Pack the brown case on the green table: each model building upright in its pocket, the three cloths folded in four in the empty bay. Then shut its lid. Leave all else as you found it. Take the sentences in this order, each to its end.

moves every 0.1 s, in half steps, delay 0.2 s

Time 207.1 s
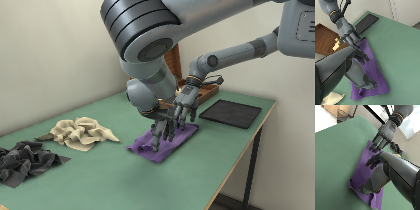C520 R527600480500600500439500421068t516504624i527589625m506589624r487540567e623524518 L503602442500600500455500411068t517496623i527411625m506411625r487460567e492506347

R495506502 L497508501
R492510503 L496516503
R489514506 L494520504
R487516505 L491516505
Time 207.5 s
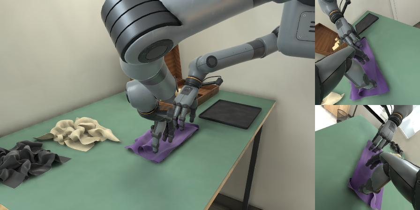C520 R526601481500600500439500421068t516504624i527589625m506589624r487540567e622524518 L503603442500600500455500411068t517496623i527411625m506411625r487460567e492506347

R487514505 L488510507
R485510508 L485504513
R484506510 L482500514
R483502512 L481500513
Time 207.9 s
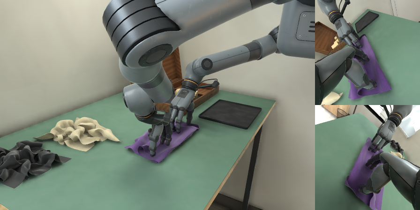C520 R523604482500600500439500420068t516504624i527589625m506589624r487540567e619526517 L500606443500600500455500411068t517496623i527411625m506411625r487460567e492508349

R483500512 L481500513
R483498512 L481500513
R483498512 L481498511e495496515
R482500514 L481498511e495496515
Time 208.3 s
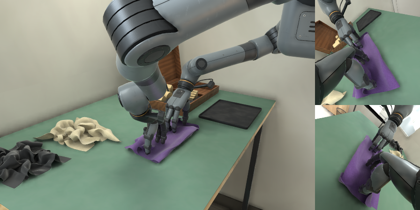C520 R520605484500600500439500420068t516504624i527589625m506589624r487540567e615526516 L496606446500600500455500411068t517496623i527411625m506411625r487460567e491509353

R482500514 L481500513e498500514
R481498513 L481500513e498502514
R481500511 L481500513
R483500512 L481500513
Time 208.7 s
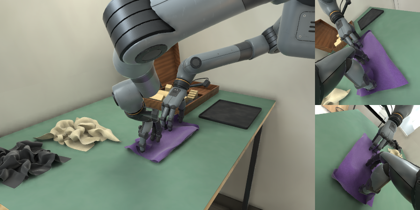C520 R516605487500600500439500420068t516504624i527589625m506589624r487540567e612526516 L492606449500600500455500411068t517496623i527411625m506411625r487460567e491508356

R483498512 L481500513
R482500514 L481500511
R483500512 L481500511
R487500509 L484500510
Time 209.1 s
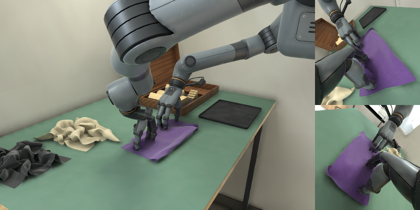C520 R512605490500600500440500420068t516504624i527589625m506589624r487540567e608526516 L488606452500600500455500411068t517496623i527411625m506411625r487460567e491509359

R490500506 L490500506
L496498503
L499498502
hold
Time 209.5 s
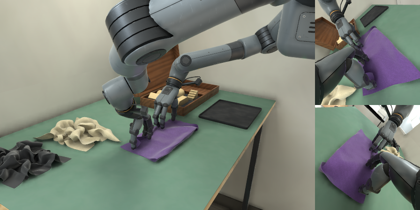C520 R509605492500600500439500420068t516504624i527589625m506589624r487540567e605526515 L485606454500600500455500411068t517496623i527411625m506411625r487460567e491510361

hold
R496500505 L496500503
R487500509e486494502 L489500508
R478498514e476492500 L482500514
R472498518 L478500518
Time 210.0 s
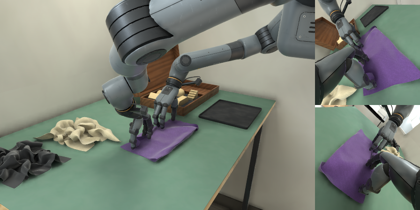C520 R509605492500600500440500420068t516504624i527589625m506589624r487540567e605526515 L485606454500600500455500411068t517496623i527411625m506411625r487460567e491510362

R471498519 L478500518
R472496518 L478498518
R481484513 L479494517
R489472506 L481490513
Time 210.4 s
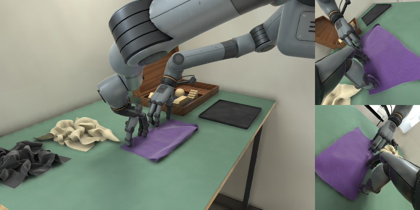C520 R504605495500600500440500420068t516504624i527589625m506589624r487540567e599525515 L480606457500600500455500411068t517496623i527411625m506411625r487460567e491512366

R495466502 L488482507
R498466499500502500500 L492474503
R504472495500506500500 L493470497
R510478489500510500500 L495470496e490480489
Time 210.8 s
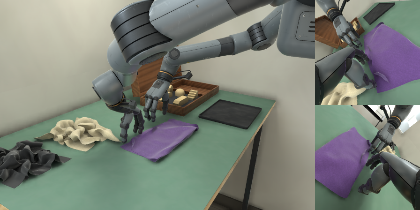C520 R500600497500600500440500420068t516504624i527589625m506589624r487540567e597524515 L476604460500600500455500411068t517496623i527411625m506411625r487460567e491511369

R512480484500512500500 L498474490500498500500e489476481
R514480484500514500500 L505476485500496500500
R514480484500512500500 L506476483500494500500
R512478484500512500500 L504474482
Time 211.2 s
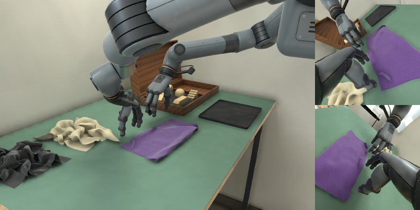C520 R502594495500600500434500424068t516504624i527589625m506589624r487540567e601523518 L475598459500600500455500410068t517496623i527411625m506411625r487460567e489507366

R514480484500512500500 L505476480500496500500
R512480484500512500500 L504476482500494500500
R514482484500512500500 L506476483500494500500
R512482484500512500500 L506476483500496500500
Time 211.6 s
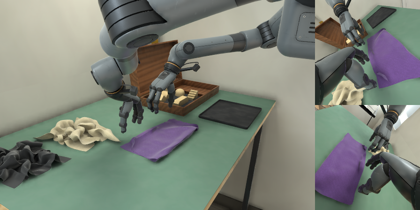C520 R505590492500600500427500431068t516504624i527589625m506589624r487540567e607522519 L476592455499600500459500409068t517496623i527411625m506411625r487460567e488503360

R510484487500510500500 L504482486
R506488492 L502488490500498500500
R503494495500502500500 L502494496
R501500498
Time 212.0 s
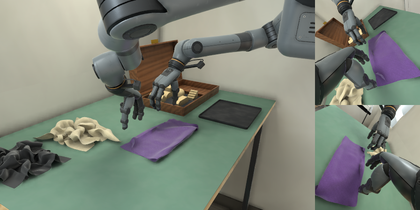C520 R508586489500600500422500438068t516504624i527589625m506589624r487540567e612522520 L477587452499600501462500408068t517496623i527411625m506411625r487460567e487499355

hold
hold
hold
hold
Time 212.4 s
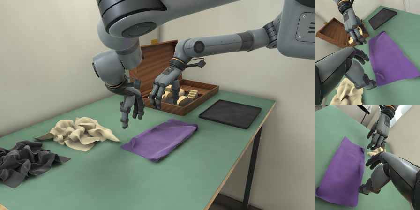C520 R508585489500600500421500439068t516504624i527589625m506589624r487540567e612522520 L478587452499600500462500407068t517496623i527411625m506411625r487460567e487499354

R509500504500498500500 L507508503501500498500
R518500509500494500500 L516520512
R526502515501492498500e516480512 L525530518503500499500
R534502518501490498500 L532536522504500500500
R535502519501488498500 L534540522504500500500
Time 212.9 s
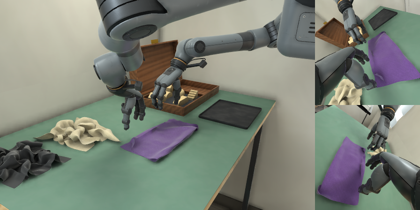C520 R510585489500600500422501437068t516504624i527589625m506589624r487540567e614521520 L479589453500600501462501407068t517496623i527411625m506411625r487460567e488500355

R536502517501488498500 L534540522505500498500
R534502516501490498500 L526540519
R534502516501490498500 L518542517503500499500e509524524
R529502514501492498500 L508538511e508520521
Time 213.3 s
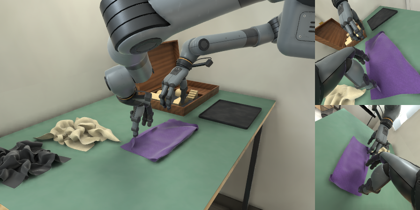C520 R517586493501600501428502431068t516504624i527589625m506589624r487540567e618517523 L486597458501600504462504408068t517496623i527411625m506411625r487460567e489506359

R521500512501494498500 L498530504e507516512
R511500505501496498500 L496516500
hold
L498500499
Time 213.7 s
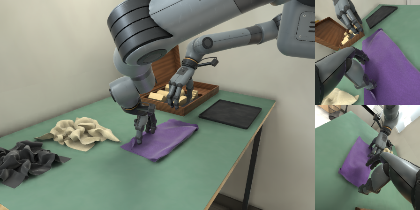C520 R523586496502600502432503427068t516504624i527589625m506589624r487540567e622514524 L488605460502600505462505408068t517496623i527411625m506411625r487460567e491511363

R500500500
hold
hold
L496500500
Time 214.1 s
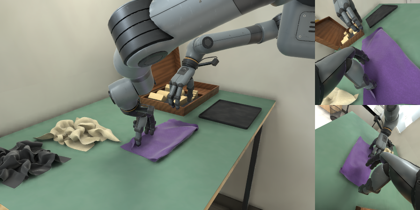C520 R524586496502600503433504426068t516504624i527589625m506589624r487540567e622514524 L488606460502600505462505408068t517496623i527411625m506411625r487460567e491511364

L489500499
L480500500
L476500500
L474500499
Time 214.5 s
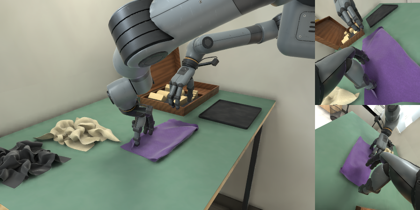C520 R524586496502600503433504426068t516504624i527589625m506589624r487540567e622514524 L486606460502600505462505408068t517496623i527411625m506411625r487460567e491512364

L474500499
L474500499
L474500499
L474500499
